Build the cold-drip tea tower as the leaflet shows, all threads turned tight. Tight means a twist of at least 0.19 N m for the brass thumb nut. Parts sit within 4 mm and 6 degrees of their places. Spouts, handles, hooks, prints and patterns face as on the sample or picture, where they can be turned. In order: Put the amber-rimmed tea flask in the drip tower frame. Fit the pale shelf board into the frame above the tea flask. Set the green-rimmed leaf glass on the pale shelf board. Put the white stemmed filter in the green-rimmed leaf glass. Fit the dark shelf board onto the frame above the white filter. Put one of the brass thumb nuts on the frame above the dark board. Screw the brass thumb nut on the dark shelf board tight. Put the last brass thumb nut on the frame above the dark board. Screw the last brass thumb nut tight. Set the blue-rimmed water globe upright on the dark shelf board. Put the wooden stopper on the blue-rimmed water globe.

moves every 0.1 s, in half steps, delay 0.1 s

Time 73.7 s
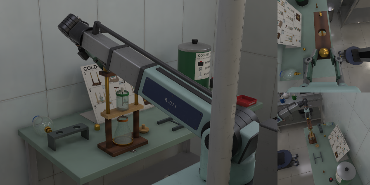C519 R466601619548579538563499423038e457564581

R504502502459406527500
R502502502456404521500
R502500502454404516500
R500502502453404510500
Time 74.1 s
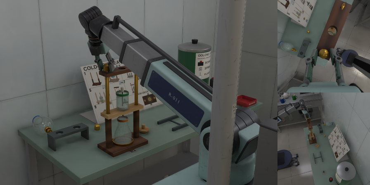C519 R467601619515593535593499464038e474558582

R500502504452404502500
R500502504451404496500
R500502504459420493496
hold
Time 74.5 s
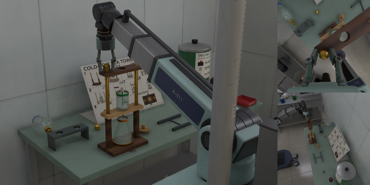C519 R467602619499599511598499518038e482555594

R500500500488478497500
hold
R500500498500498500466
R500502500
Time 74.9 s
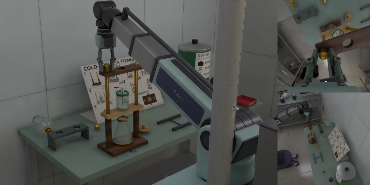C519 R467602619500600500592500539034e481554601

hold
hold
R500502500500526500500
R500502500500574500500
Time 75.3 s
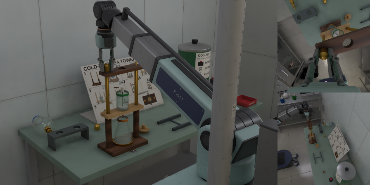C519 R467602619500600500592500539027e481554601

R500502500500620500500
R500502500500646500500
R500502500500654500500
R500502500500658500500
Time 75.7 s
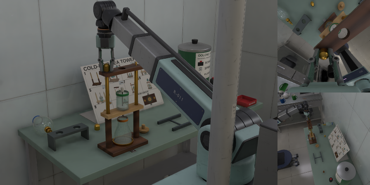C519 R467602619500600500599500487027e481554601

R500502500500658500500
R500502500500658500500
R500502500500658500500
R500502500500658500500
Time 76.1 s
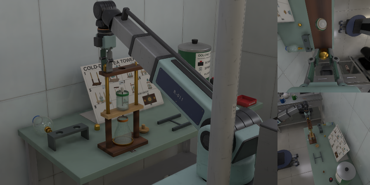C519 R467602619500600500552500414027e481554601

R500502500500658500500
R500502500500658500500
R500502500500658500500
R500502500500660500500
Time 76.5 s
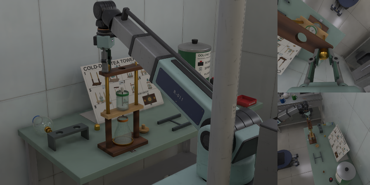C519 R467602619500600500466500406027e481554601

R500502500500660500500
R500502500500658500500
R500502500500658500500
R500502500500658500500
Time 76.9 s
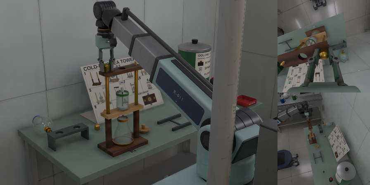C519 R467602619500600500405500469027e481554601

R500502500500658500500
R500502500500658500500
R500502500500658500500
R500502500500660500500
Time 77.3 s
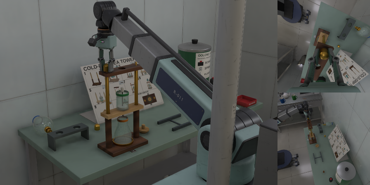C519 R467602619500600500416500555027e481554601

R500502500500660500500
R500502500500658500500
R500502500500658500500
R500502500500658500500
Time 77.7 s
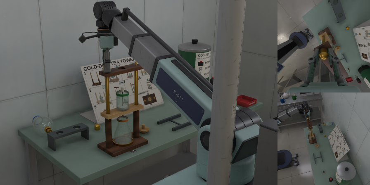C519 R467602619500600500491500600027e481554601

R500502500500632500500
R500502500500584500500
hold
hold
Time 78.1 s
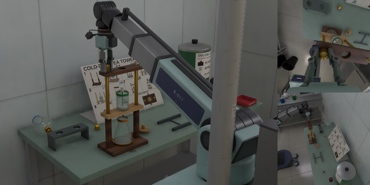C519 R467602619500600500562500578027e481554601

hold
hold
R500502500500500500511
hold
hold
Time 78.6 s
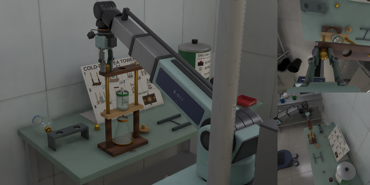C519 R467602619500600500567500575027e481554601

hold
R500500500500490500500
R500498500500450500500
R500498500500402500500
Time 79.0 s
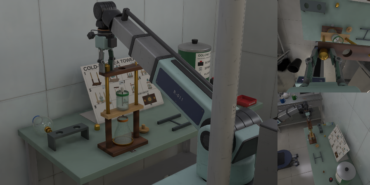C519 R467602619500600500566500575038e481555601

R500498500500366500500
R500498500500348500500
R500498500500344500500
R500498500500342500500
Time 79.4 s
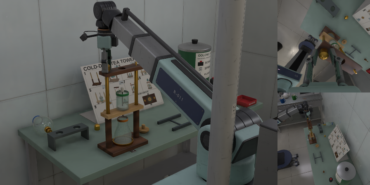C519 R467602619500600500508500600038e481554601

R500500500500342500500
R500500500500342500500
R500500500500342500500
R500500500500342500500
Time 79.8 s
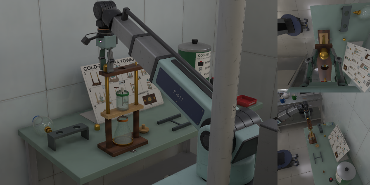C519 R467602619500600500427500569038e481554601

R500500500500342500500
R500500500500342500500
R500500500500342500500
R500500500500342500500
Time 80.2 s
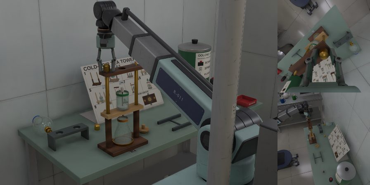C519 R467602619500600500401500486038e481554601

R500500500500340500500
R500500500500340500500
R500500500500342500500
R500500500500342500500
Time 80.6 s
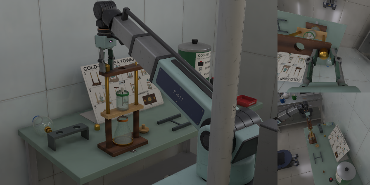C519 R467602619500600500450500414038e481554601

R500500500500342500500
R500500500500342500500
R500500500500342500500
R500500500500342500500
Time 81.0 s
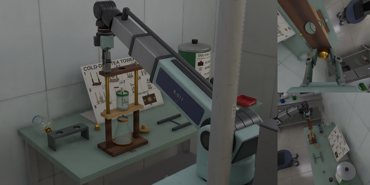C519 R467602619500600500536500407038e481554601

R500500500500342500500
R500500500500342500500
R500500500500342500500
R500500500500350500496
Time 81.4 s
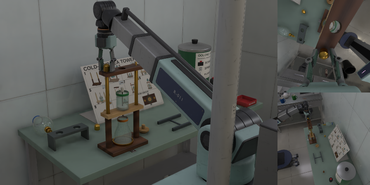C519 R467602619500600500595500470038e481554601

R500500500500390502500
R500500500500438502463
hold
R500500500500494500500
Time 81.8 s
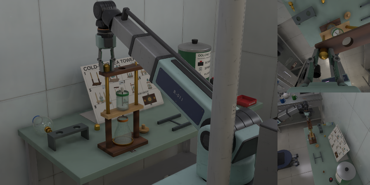C519 R467602619500600500593500537026e481554601

hold
R500500500500508500500
R500500500500550500500
R500500500500598500500
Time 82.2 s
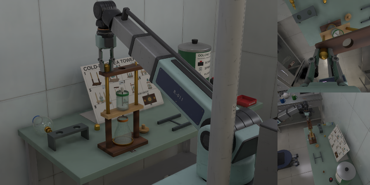C519 R467602619500600500592500539025e481554601

R500500500500636500500
R500500500500652500500
R500500500500656500500
R500500500500658500500
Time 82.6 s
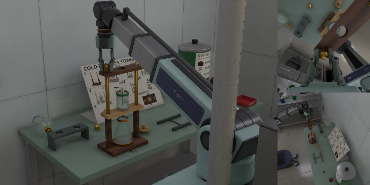C519 R467602619500600500597500476025e481554601

R500500500500658500500
R500500500500658500500
R500500500500658500500
R500500500500658500500
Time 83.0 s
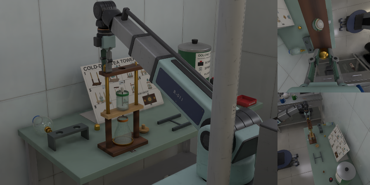C519 R467602619500600500542500409025e481554601

R500500500500660500500
R500500500500660500500
R500500500500658500500
R500500500500658500500
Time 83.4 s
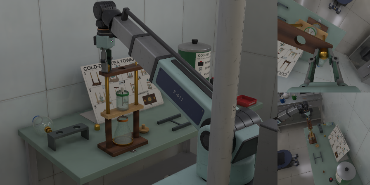C519 R467602619500600500455500411025e481554601

R500500500500658500500
R500500500500658500500
R500500500500658500500
R500500500500658500500
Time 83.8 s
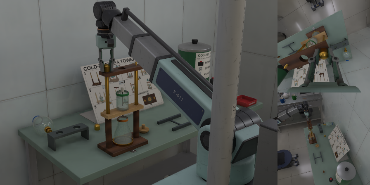C519 R467602619500600500402500479025e481554601

R500500500500660500500
R500500500500660500500
R500500500500658500500
R500500500500658500500
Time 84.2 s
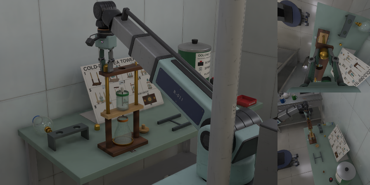C519 R467602619500600500423500564025e481554601

R500500500500658500500
R500500500500658500500
R500500500500658500500
R500500500500650500500
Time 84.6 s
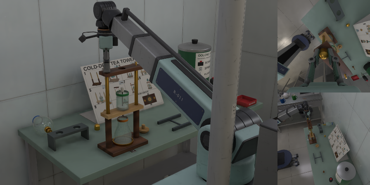C519 R467602619500600500491500600025e481554601

R500500500500610500500
hold
hold
hold
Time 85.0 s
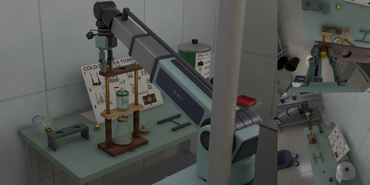C519 R467602619500600500564500577025e481554601

R500500500500502500500
hold
hold
R500500500500500500513
hold
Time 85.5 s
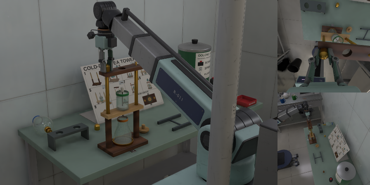C519 R467602619500600500566500575025e481554601

hold
hold
R500500500500474500500
R500500500500426500500
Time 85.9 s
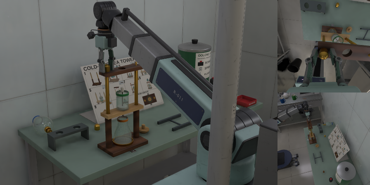C519 R467602619500600500566500575038e481554601

R500498500500380500500
R500498500500354500500
R500498500500346500500
R500500500500344500500
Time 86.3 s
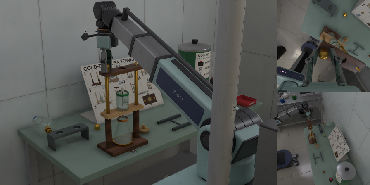C519 R467602619500600500519500598038e481554601

R500500500500342500500
R500500500500342500500
R500500500500342500500
R500500500500342500500
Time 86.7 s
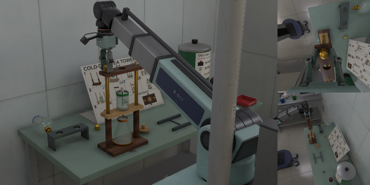C519 R467602619500600500436500576038e481554601

R500500500500342500500
R500500500500342500500
R500500500500342500500
R500500500500340500500
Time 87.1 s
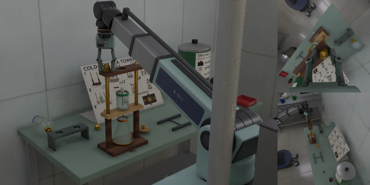C519 R467602619500600500400500497038e481554601

R500500500500340500500
R500500500500342500500
R500500500500342500500
R500500500500342500500
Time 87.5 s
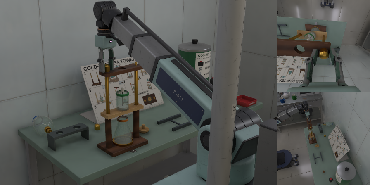C519 R467602619500600500432500427038e481554601

R500500500500342500500
R500500500500342500500
R500500500500342500500
R500500500500342500500
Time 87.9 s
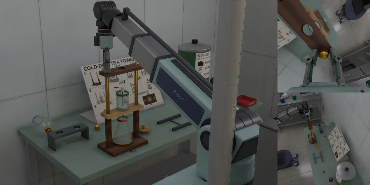C519 R467602619500600500525500403038e481554601

R500500500500342500500
R500500500500342500500
R500500500500342500500
R500500500500342500500
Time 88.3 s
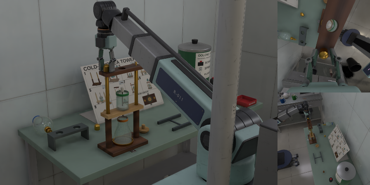C519 R467602619500600500591500459038e481554601

R500500500500368500496
R500500500500416500500
hold
hold
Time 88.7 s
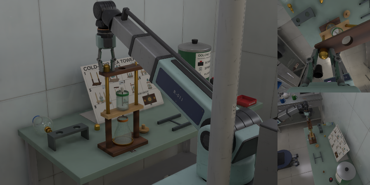C519 R467602619500600500594500534034e481554601

R500500500500496502466
hold
R500500500
R500500500500500500500
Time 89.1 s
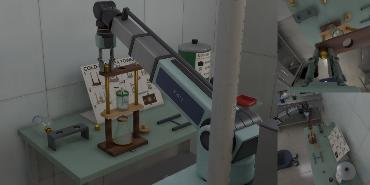C519 R467602619500600500592500539027e481554601

R500500500500526500500
R500500500500570500500
R500500500500612500500
R500500500500636500500
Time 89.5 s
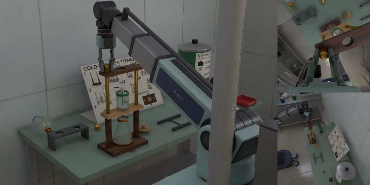C519 R467602619500600500596500527027e481554601

R500500500500644500500
R500500500500646500500
R500500500500648500500
R500500500500648500500
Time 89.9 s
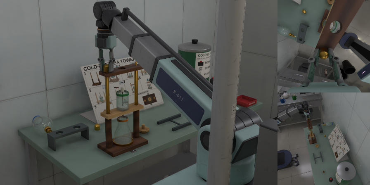C519 R467602619500600500587500451027e481554601

R500500500500648500500
R500500500500648500500
R500500500500648500500
R500500500500648500500
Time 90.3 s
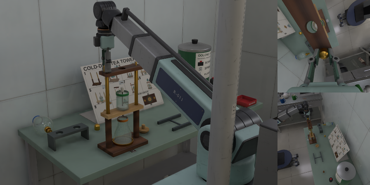C519 R467602619500600500522500402027e481554601

R500500500500648500500
R500500500500648500500
R500500500500648500500
R500500500500648500500
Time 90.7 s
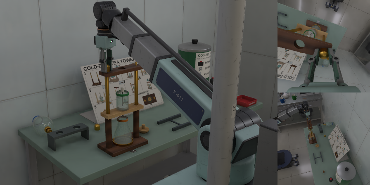C519 R467602619500600500442500419027e481554601

R500500500500648500500
R500500500500648500500
R500500500500648500500
R500500500500648500500
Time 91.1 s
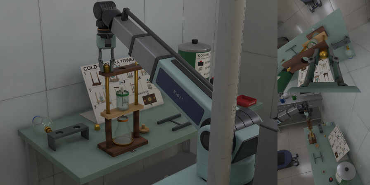C519 R467602619500600500401500489027e481554601

R500500500500624500500
R500500500500578500500
hold
R500500500500512500500
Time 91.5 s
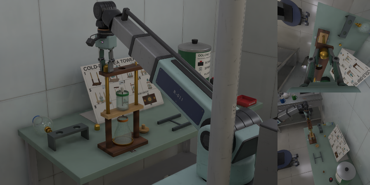C519 R467602619500600500418500557027e481554601

hold
hold
hold
R500500500500546500500
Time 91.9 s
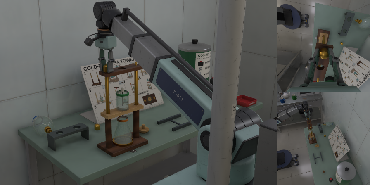C519 R467602619500600500421500561027e481554601

R500500500500592500500
R500500500500626500500
R500500500500638500500
R500500500500642500500
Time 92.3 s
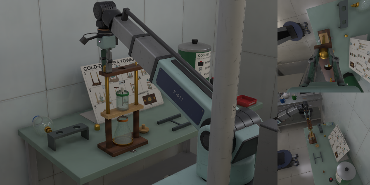C519 R467602619500600500459500591027e481555601

R500500500500644500500
R500500500500646500500
R500500500500638500500
R500500500500600500500
